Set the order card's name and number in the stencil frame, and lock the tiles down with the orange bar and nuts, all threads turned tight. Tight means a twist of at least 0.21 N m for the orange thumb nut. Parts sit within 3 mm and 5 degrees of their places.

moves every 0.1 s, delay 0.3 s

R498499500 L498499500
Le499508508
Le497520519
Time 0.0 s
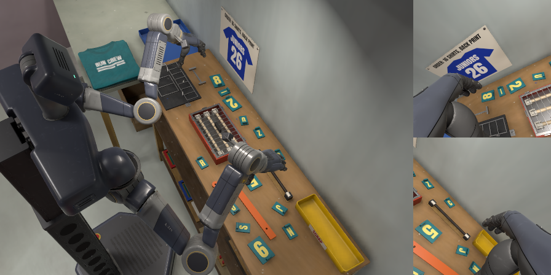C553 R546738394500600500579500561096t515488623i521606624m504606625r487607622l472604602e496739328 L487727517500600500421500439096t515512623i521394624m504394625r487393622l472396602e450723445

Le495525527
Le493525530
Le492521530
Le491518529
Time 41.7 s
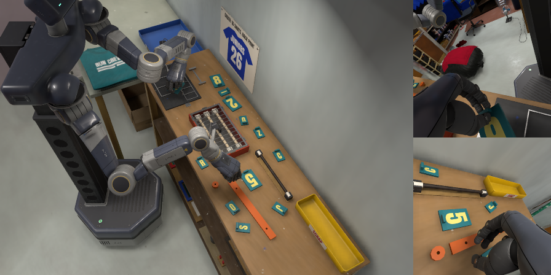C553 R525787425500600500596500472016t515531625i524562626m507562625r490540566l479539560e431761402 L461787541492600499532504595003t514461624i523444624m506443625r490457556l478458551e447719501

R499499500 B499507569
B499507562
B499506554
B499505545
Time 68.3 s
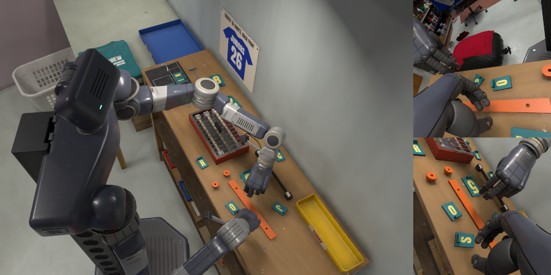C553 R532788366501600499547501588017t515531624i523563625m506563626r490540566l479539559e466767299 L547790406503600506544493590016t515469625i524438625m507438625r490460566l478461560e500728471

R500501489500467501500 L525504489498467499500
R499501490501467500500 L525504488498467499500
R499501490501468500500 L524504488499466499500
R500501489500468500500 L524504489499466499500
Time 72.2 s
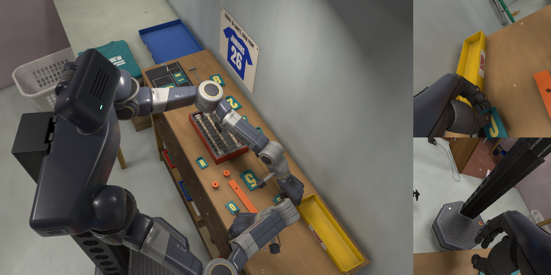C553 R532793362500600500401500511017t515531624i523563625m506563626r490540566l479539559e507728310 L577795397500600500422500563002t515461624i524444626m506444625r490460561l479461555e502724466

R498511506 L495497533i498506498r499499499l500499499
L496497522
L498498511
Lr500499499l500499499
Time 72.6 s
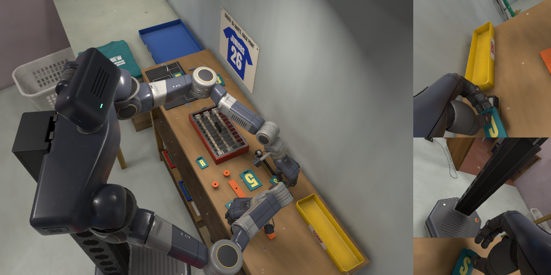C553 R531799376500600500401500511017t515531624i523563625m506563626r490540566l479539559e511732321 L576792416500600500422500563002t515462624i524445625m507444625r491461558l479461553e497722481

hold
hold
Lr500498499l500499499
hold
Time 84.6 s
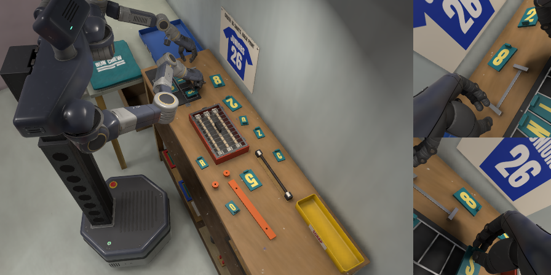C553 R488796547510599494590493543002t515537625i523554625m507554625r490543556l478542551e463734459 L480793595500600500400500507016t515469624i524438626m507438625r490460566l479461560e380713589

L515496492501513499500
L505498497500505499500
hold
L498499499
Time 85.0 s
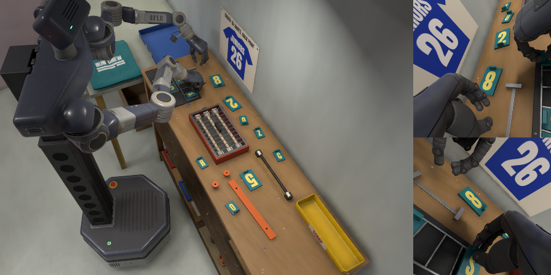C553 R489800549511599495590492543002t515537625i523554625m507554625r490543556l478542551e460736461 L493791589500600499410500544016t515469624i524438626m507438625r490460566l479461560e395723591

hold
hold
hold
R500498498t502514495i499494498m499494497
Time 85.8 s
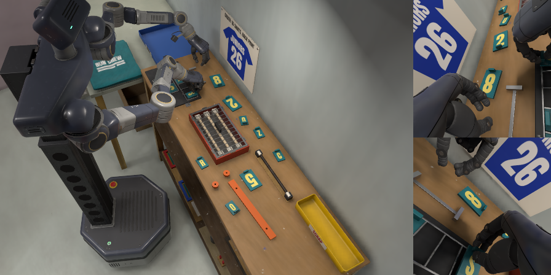C553 R489800549511599495590492543002t515537625i524554626m506554625r490543556l478542551e460736461 L494791589500600499411501545016t515469624i524438626m507438625r490460566l479461560e397724590

R498506500498498501500
R498506500
R498504499
R496502499501500500500i498492497m500493497
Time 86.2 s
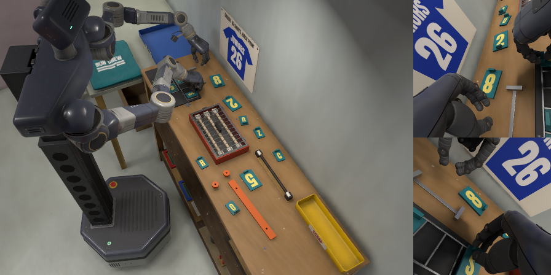C553 R488801549511599494589493544002t516537624i524555626m506554625r490543556l478542551e459736461 L494791589500600499411501545016t515469624i524438626m507438625r490460566l479461560e397724590

R495501499502500502500
R498503498503500506500
R501504497505500510500t501510497i499494498m499495498
R501502497504500507500t500503499i500498499m499498499
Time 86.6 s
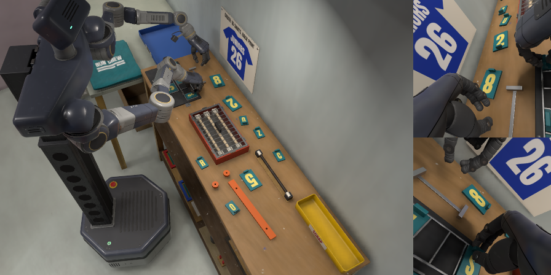C553 R488803549510599494589494545002t516537624i524554626m507554626r490543556l478542551e459737462 L494791589500600499411501545016t515469624i524438626m507438625r490460566l479461560e397724590

R500499498t500499500i500501500m500501500
Rt500498500i500502500m500502500
Rt500497500i500503500m500503500
Rt500496500i500504500m500504500
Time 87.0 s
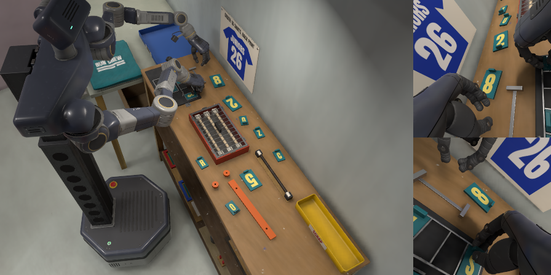C553 R488804549500600499589500545003t516536625i524555626m506555626r490543556l478542551e461738459 L494791589500600499411501545016t515469624i524438626m507438625r490460566l479461560e397724590

R500499498t500494500i500506500m500506500r500498504l501498502
Rt500494500l501498505
Rt500497500r500498507l500499504
R499498499l500499503 L500499497501501500500
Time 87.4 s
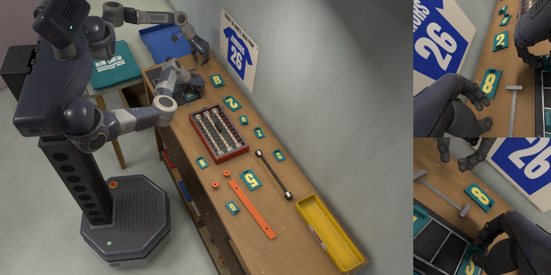C553 R488804549500600499589501545013t515532625i524560626m507560626r490542556l478541552e461738459 L494791589500600499411501545016t515469624i524438626m507438625r490460566l479461560e397724590

R499493499t500501500r500500504l500500502 L506500489501503500500
R499486498t500502500r500500502 L515501478500507500500
R500476497r500500502l500500502e508489497 L524502466500511500500e530502497
R500470493501497501500r500500502e514487490 L529502458500513500500e537501496
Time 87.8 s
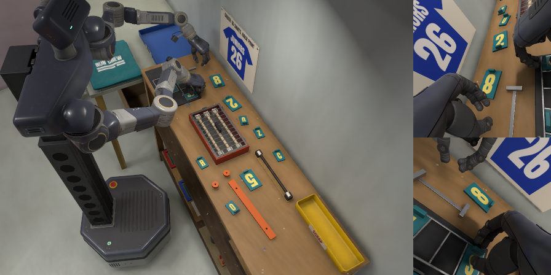C553 R488803549500600499589501545019t515529625i524563626m506563626r490540563l478539556e461738458 L494791588500600500411500546016t515469624i524438626m507438625r490460566l479461560e397724590

R501473476500488501500l500500502e526494468 L530502457501513500500
R502479460500479500500e532502448 L529502459501512500500
R503487447500473500500l501500501e530507432 L530502457500513500500
R503495439500470500500e523508423 L532503454500514500500
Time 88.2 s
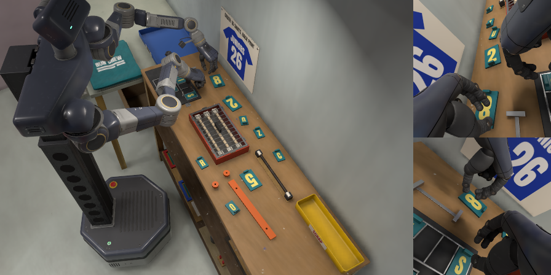C553 R488793547500600500587500549017t516531624i524563626m506563626r490540565l478539558e465734456 L506792573500600500420500560016t515469624i524438626m507438625r490460566l479461560e409725589

R503500435500469500500e514507420 L531505454500515500500
R503501434500468501500e505504422 L530506457500514499500
R503500434500468501500e497501426 L522510468500510499500
R503500434500468501500e490499433 L512515481501505500500
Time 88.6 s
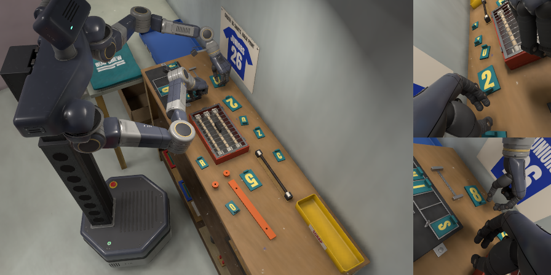C553 R490789523501600500561500579017t516531624i524563626m506563626r490540566l479539559e478736427 L520794554499600500435499576016t515469624i524438626m507438625r490460566l479461560e428726584

R503500435500468501500e485500441 L504512492
R503500435500468500500e481503450 L500504497500500499500
R503500435500468500500e480505459
R504500435501468501500e481504467
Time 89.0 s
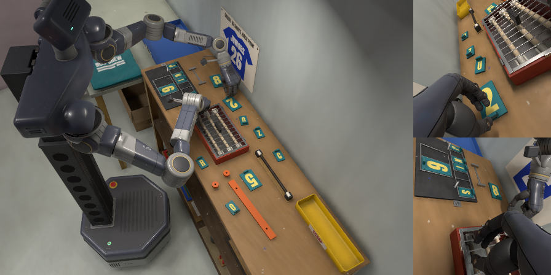C553 R492789494500600500518500598017t516531624i524563626m506563626r490540566l479539559e477737395 L528800542499600501445499583016t515469624i524438626m507438625r490460566l479461560e442730575

R504507438501469501500
R504516444500470501500
R502524462499479501500
R501527483e497508502
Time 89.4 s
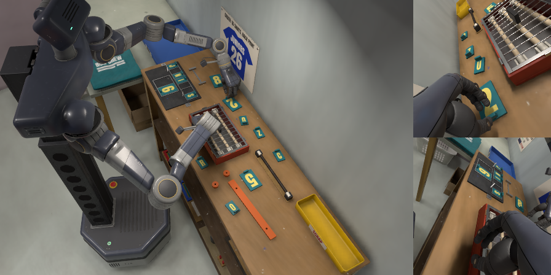C553 R494789466501600501471499596017t516531624i524563626m506563626r490540566l479539559e468739375 L528800542500600501445499583016t515469624i524438626m507438625r490460566l479461560e442731574

R500520495499498500500e500505504
R499508499
R499501500500500500500
hold
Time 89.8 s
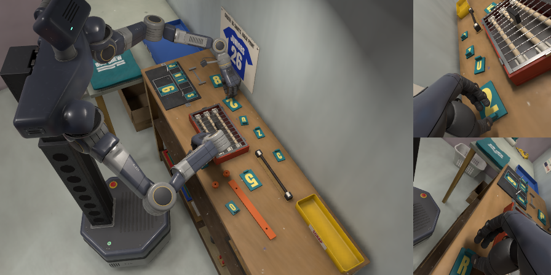C553 R495799453500600500449499586017t516531624i524563626m506563626r490540566l479539559e464742372 L528800542500600501445499583016t515469624i524438626m507438625r490460566l479461560e442731574

hold
hold
R499500500
R498500501
hold
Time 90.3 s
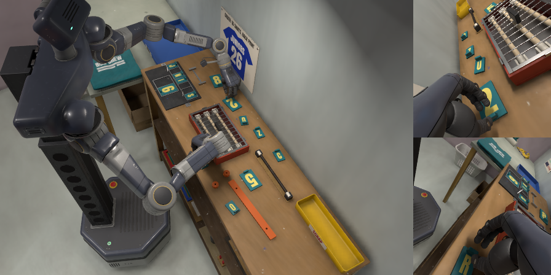C553 R495800453500600500449499586017t516531624i524563626m506563626r490540566l479539559e464743372 L528800542500600501445499583016t515469624i524438626m507438625r490460566l479461560e442731574

R499500500
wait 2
R498505499 L500506500
R498511499t499504500i499494500m500495500 L500513500499501500500t500497500i500505500m500505500
R498513499t499505500m500494500 L500513500t500496500i500506500
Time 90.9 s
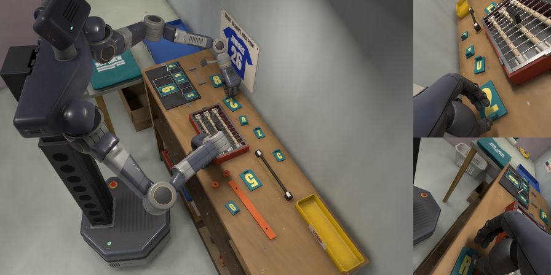C553 R495800453500600500449500586017t516531624i524563626m506563626r490540566l479539559e464743373 L528800542500600501445499583016t515469624i524438626m507438625r490460566l479461560e442731574

R498510499t500505500i500493500m500494500 L499510500i500507500m500506500
R499505500t500505500i500493499m500493499 Lt500496500i500507499m500506499
Rt500505500i500493499m500494499 Lt500496500i500507499m500506499
Rt500503499i499497499m500498499 L499500500t500499500i500502500m500501500
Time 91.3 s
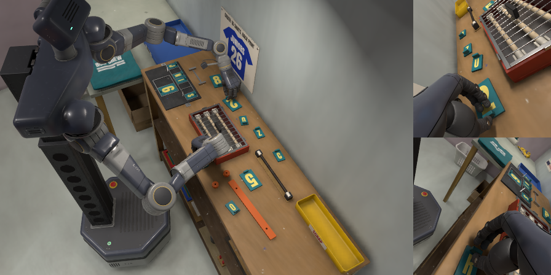C553 R494804453500600500449500586010t515534625i524559626m506559626r490540566l479539559e463745373 L529804542500600500445500584010t515467624i524441626m507441626r490460566l479461560e443734572

R499500499t501508497i499497498m499497498r500500499l500500499 Lt501494498i499502499m499501499r500499499l500500499
R499498499t501513495i498495498m499495497r500500497l500500497 L499498499t501489496i498504498m499503498r500500497l500500497
R500486500t502514495i499494498m499494497 L498486499t501487495i498506497m499505497l501500497
R502472502500501500500i499493498r500500497l501500497e507486498 L496472498501498500500r500500497
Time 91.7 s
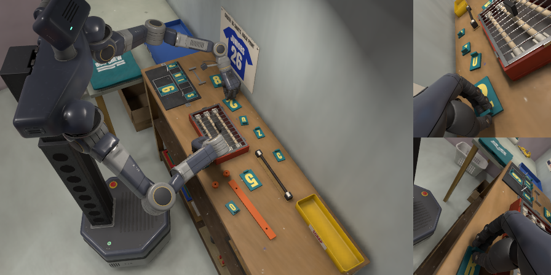C553 R494806453500600500449500586004t515535625i524554626m507555626r490540566l479539559e463746373 L529806542500600500445500584005t515466625i524447626m507446625r490460566l479461560e443734572

R507467510500509500500i499492497r500500497l501501498e509483499 L488466493501490500500i499508497m500507497r500500497l501499497
R514467517500518499500t501513496m500493497l501501498 L479466487500482499500t502489497r500500497e474472525
R518469521500522500500i498493497r500500497l500500498 L474469484500478499500r500500497l500500498e474466523
R520476524500522500500 L471476482500478500500i498507498r500500497l500500498e479458517
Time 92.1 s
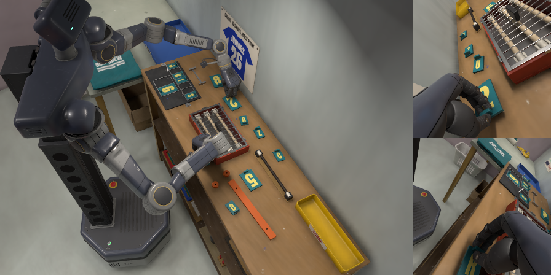C553 R495800454500600500449499586002t515537624i524554626m506555626r490540563l479539556e464743373 L528800542500600500444500583003t515463623i523446625m506445625r490460563l479461557e442731574

R523482525500521500500m499494497r499500497l500500498e507494507 L470482479499479500500e488450509
R523485524500519500500e513490515 L470484479499480500500e494446502
R521486522500517500500 L472486481499482501500r499499498l500499499e498452496
R517488518500515499500r500501498l500501499 L477488484498485501500e498470496
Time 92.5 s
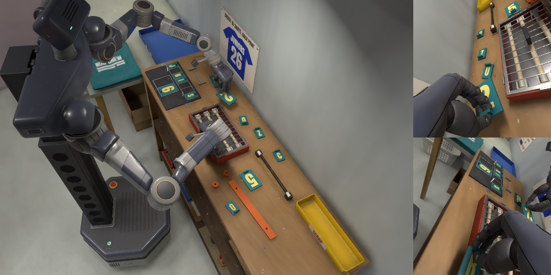C553 R503787462500600500477500597002t515537624i524554625m507554626r491540560l479540554e468736374 L518787536501600501422500563003t515464624i524447626m507446625r491460559l479461554e431716584

R509493511501509499500 L486493490499491500500e498489499
R502497503 Lm499506497r500499499l500499499
Rr500502499l500501499 L499499499
hold
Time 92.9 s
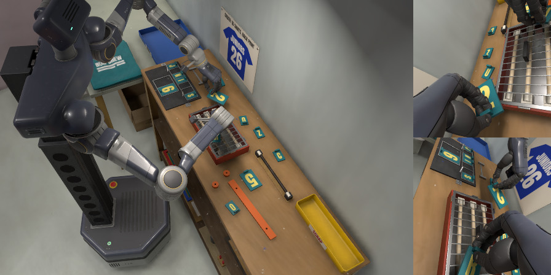C553 R512781472500600500503500600002t515537624i524554625m506554626r490540558l479540552e474732380 L507781528500600500409500541003t515464624i524447626m507446625r490459557l479460552e428696584

Li498507497r500498499
hold
hold
R498500499
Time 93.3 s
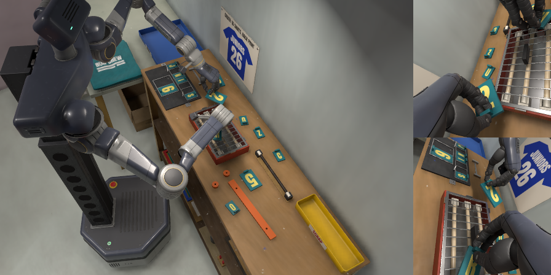C553 R513781473500600501506499600002t515537624i524554625m506554626r490542556l478542551e474732381 L506781527500600500408500538003t515464624i524447626m506446625r490459556l478459551e428695584

hold
hold
hold
Le500506501
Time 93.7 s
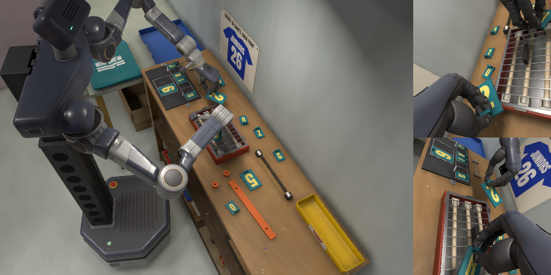C553 R513781473500600501506499600002t515537624i524554625m506554626r490543556l478542551e474732381 L505781527500600500408500538003t515464624i524447626m506446625r490457556l478459551e428695584

Le497515504
Le496522505
Le497518504
hold
hold
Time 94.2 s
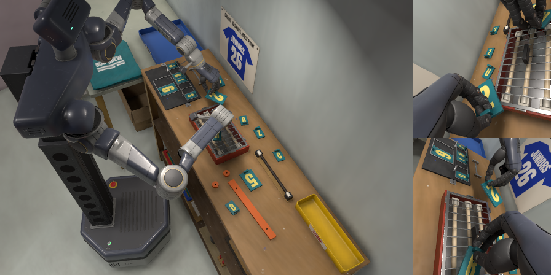C553 R513781473500600501506499600002t515537624i524554625m506554626r490543556l478542551e474732381 L506781527500600500408500538003t515464624i524447626m506446625r490457556l478459551e427698585

hold
hold
B500500502
B500499508
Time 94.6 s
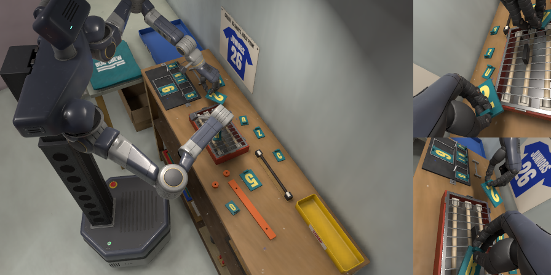C553 R513781473500600501506499600002t515537624i524554625m506554626r490543556l478542551e474732381 L506781527500600500408500538003t515464624i524447626m506446625r490457556l478459551e426702586

B500497519
B500495532
B500493544
B500491553
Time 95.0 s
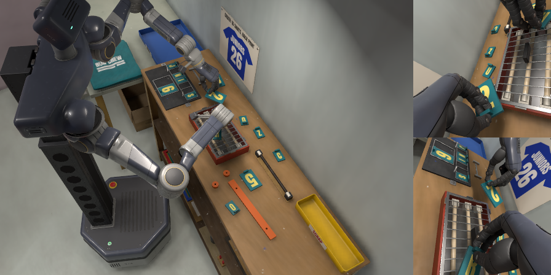C553 R513781475500600501504499600002t515537624i524554625m506554626r490543556l478542551e474732381 L505781529500600500407500537003t515464624i524447626m506446625r490457556l478459551e424702586

B501490561
B501489568
B501488572
R499499499 B501488575
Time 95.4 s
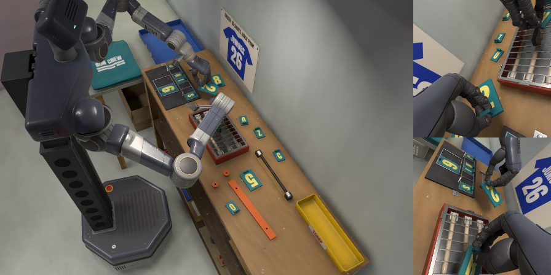C553 R510781490500600501490499599002t515537624i524554625m506554626r490543556l478542551e484732391 L494781542500600500403500523003t515464624i524447626m506446625r490457556l478459551e409702588

B501488576
B500488574
B500489570
B501490565
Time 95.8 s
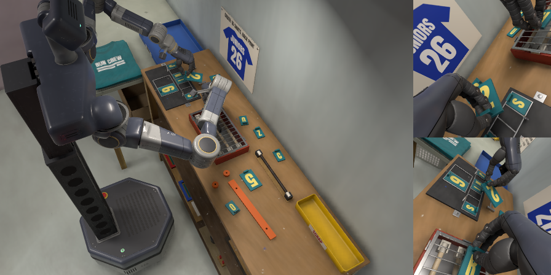C553 R502781512500600501468499595002t515537624i524554625m506554626r490543556l478542551e499731409 L475781560500600500400500501003t515464624i524447626m506446625r490457556l478459551e382702585

B501491558
B500492549
B500494538
B500496527
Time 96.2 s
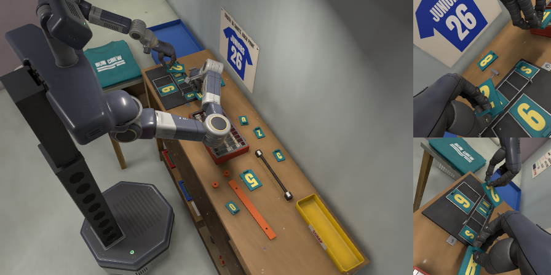C553 R489781531500600501449500586002t515537624i524554625m506554626r490543556l478542551e508731430 L453781572500600500402500480003t515464624i524447626m506446625r490457556l478459551e357702577

B500498515
hold
hold
hold
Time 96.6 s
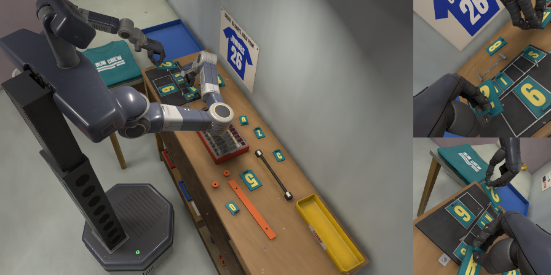C553 R482781540500600500440500580002t515537624i524554625m506554626r490543556l478542551e512731443 L442781576500600500405500470003t515464624i524447626m506446625r490457556l478459551e343702570

hold
hold
R500503504501514500500 L497508491502497500500
R501506509502528499500 L495519483503495500500
R501507510502533498500 L495529478505493500500
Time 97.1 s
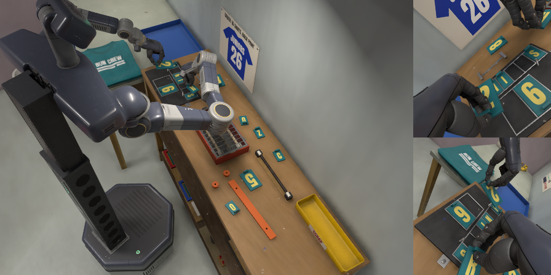C553 R482781540500600501440499580002t515537624i524554625m506554626r490543556l478542551e512731444 L441781576500600500405500469003t515464624i524447626m506446625r490457556l478459551e342702570

R500507510502533498500 L494535478506491500500
R499508511502533499500t502514495m500494497e497498513 L497531484504493499500
R500508512501533499500e494503518 L498523492
R501507512501533498500e490507524 L499512497
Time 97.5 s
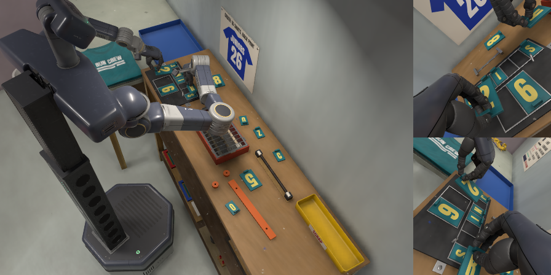C553 R483783543502600502469499595002t515537624i524554625m506554626r490543556l478542551e512730443 L440789571500600504407501463003t515464624i524447626m506446625r490457556l478459551e342710570

R501507512502534497500
R501507511501534497500 L500500499
R501508511501534498500
R500509510500533498500e476506537
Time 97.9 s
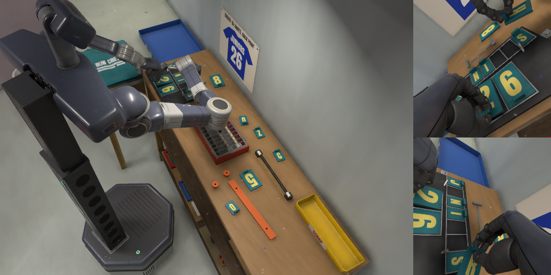C553 R483787549505600502518497598002t515537624i524554625m506555626r490543556l478542551e510731450 L439799567500600507410503457003t515464624i524447626m506446625r490457556l478459551e341724568

R500511509500533497500e473503538
R501511508500533497500e469505537
R500513506499531498500e468505533
R500515504499520499500
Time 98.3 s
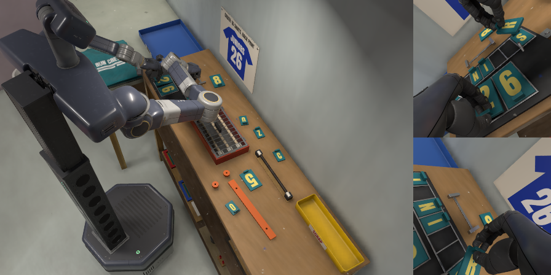C553 R483791554509600499563495577002t515537624i524554625m506555626r490543556l478542551e501736464 L439800567500600507410503457003t515464624i524447626m506446625r490457556l478459551e341725568

R501517503500508499500
R501511501
hold
R500500498
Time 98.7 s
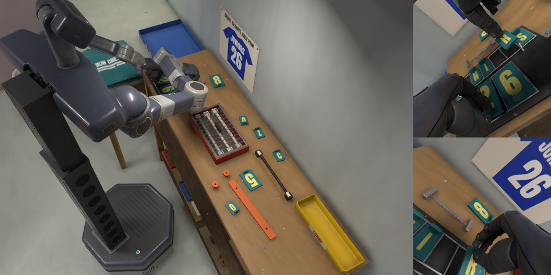C553 R483797557510599494589493545002t515537624i524554625m506555626r490543556l478542551e489738477 L439800567500600507410503457003t515464624i524447626m506446625r490457556l478459551e341725568

hold
hold
hold
R500498499
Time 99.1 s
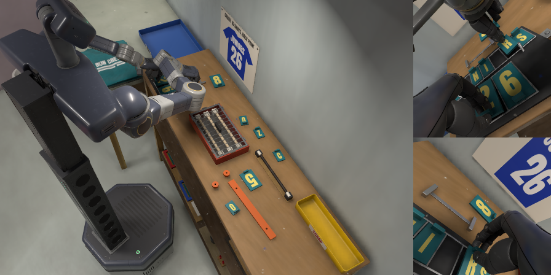C553 R484800558511599494590493543002t515537624i524554625m506555626r490543556l478542551e488739478 L439800567500600507410503457003t515464624i524447626m506446625r490457556l478459551e341725568

L500499499
hold
R500499499
hold
hold
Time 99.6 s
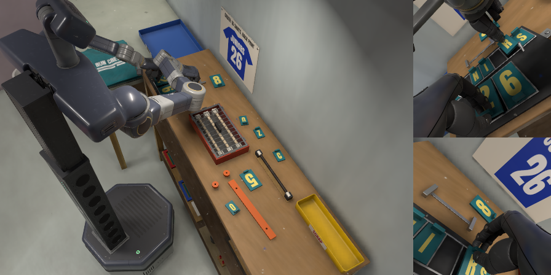C553 R484800558511599494590493543002t515537624i524554625m506555626r490543556l478542551e488739478 L439800567500600507410503457003t515464624i524447626m506446625r490457556l478459551e341724568

R500502499501502500500 L499500498502498498500
R501506499501503500500 L498501497503496495500
R500506499 L498503497502497496500
R499504499500501500500 L499503498
R498502499 L500503499
R497501499502500502500 L501504499
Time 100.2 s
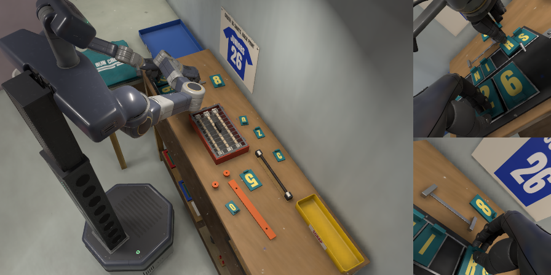C553 R484802558511599495591492541002t515537624i524554625m506555626r490543556l478542551e486740479 L438800567504599510411508454003t515464624i524447626m506446625r490457556l478459551e338730566

R500502498504500506500 L502502499
R503504497505500510500t502510496i498495498m500495497 L503501499501500499500
R503502497504500507500t501504499i499498499m500498499 L501502499502500496500
Rt500499500i500501500m500501500 L498504498503500494500
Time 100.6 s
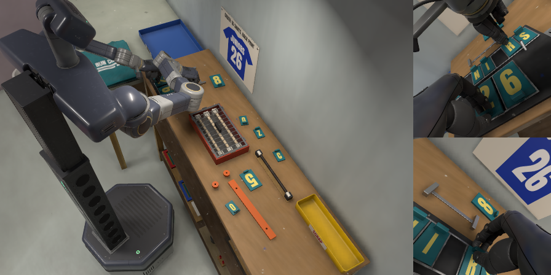C553 R483803558510599495591493540002t515537624i524554625m506555626r490543556l478542551e486741478 L438802567504599510412508454003t515464624i524447626m506446625r490457556l478459551e338731565

R500499498t500498500i501502500m500502500 L499502497
Rt500497500i500503500m500503500 L500501497500500498500
Rt500496500i500504500m500504500 L500501498496500498500
Rt500496500i500506500m500506500r500500503l500498504 L499502500494500497500t501491497i499505498m500505497e497491502
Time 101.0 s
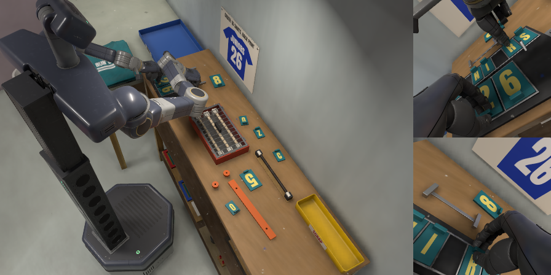C553 R484804558500600501592499540004t515536624i524555625m507555626r490543556l478542551e489743474 L439803567509599513412514454003t515464624i524447625m506446625r490457556l478459551e336736562

Rt500498500r500499504l500499503 L499500500t500497499i500502499m500502499
Ri500503500m500502500r500498507l501498506 L499500500499500499500t500501500i500499500m500499500
Rr500499504l500500503 Lt500502500i500498500m500498500
Rr500501503l500500503 Lt500503500i500497500m500497500
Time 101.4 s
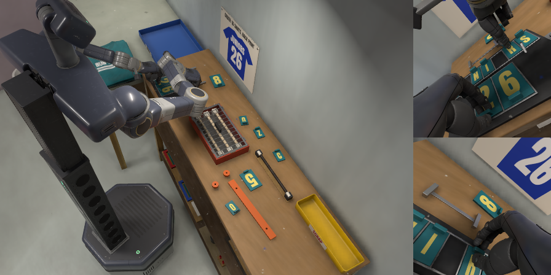C553 R484804558501600500592499540013t515532624i524559625m507560626r490543557l478541552e490743474 L439804566513599508413515454003t515464624i524447625m506446625r490457556l478459551e334735562

Rr500500502l500500502 Lt500504500i500496500m500496500
Rt501500500 Lt500505500i500493500m500494500r500502504l500500503
Rr500500502 Lt500501500r500501504l500501503
Rr500500502l501500501 Lr500502507l501502506e500503499
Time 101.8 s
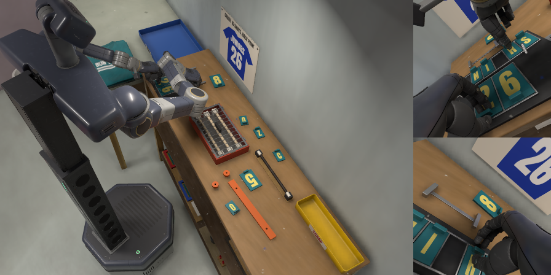C553 R484804558501600500592499540016t515531624i524562625m507562626r490541563l478540557e490743474 L439804567514599507413515454007t515466624i524445626m507444625r490457556l478459551e334734562

Rr500499501 Le496514492
Rr500499501 Lr500500503l500500503e493524485
Rl500499501 Lr500500502l500500502e493529481
Lr500500502e495530479
